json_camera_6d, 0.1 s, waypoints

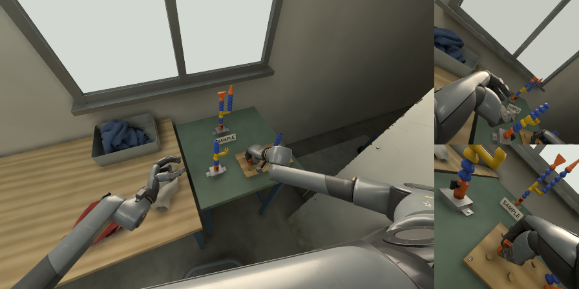R 169 84 841, -2 57 82, -50 -72 49, 5, tips 17 37 123, 24 58 125, 6 59 124, -13 40 59. L -143 79 641, 85 -27 45, 51 67 -55, 33, tips 17 -22 124, 26 -72 125, 6 -72 125, -13 -40 67. Base. Head -10 51. Camera 1542, 0 -63 -78
{"right": {"position": [0.169, 0.084, 0.841], "rotation": [-0.869, 0.398, -0.295, -0.495, -0.718, 0.489], "gripper": 0.005, "thumb": [0.017, 0.037, 0.123], "index": [0.024, 0.058, 0.125], "middle": [0.006, 0.059, 0.124], "ring": [-0.013, 0.040, 0.059]}, "left": {"position": [-0.143, 0.079, 0.641], "rotation": [0.151, -0.692, -0.706, 0.505, 0.668, -0.546], "gripper": 0.033, "thumb": [0.017, -0.022, 0.124], "index": [0.026, -0.072, 0.125], "middle": [0.006, -0.072, 0.125], "ring": [-0.013, -0.040, 0.067]}, "base": [0.000, 0.000, 0.000], "head": [-0.175, 0.888]}

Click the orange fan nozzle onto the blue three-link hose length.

{"right": {"position": [0.169, 0.083, 0.839], "rotation": [-0.873, 0.391, -0.291, -0.487, -0.722, 0.492], "gripper": 0.000, "thumb": [0.019, 0.053, 0.117], "index": [0.024, 0.049, 0.122], "middle": [0.006, 0.051, 0.120], "ring": [-0.013, 0.041, 0.058]}, "left": {"position": [-0.143, 0.078, 0.641], "rotation": [0.151, -0.692, -0.706, 0.505, 0.668, -0.546], "gripper": 0.033, "thumb": [0.017, -0.022, 0.124], "index": [0.025, -0.072, 0.125], "middle": [0.006, -0.072, 0.125], "ring": [-0.013, -0.040, 0.067]}, "base": [0.000, 0.000, 0.000], "head": [-0.178, 0.888]}
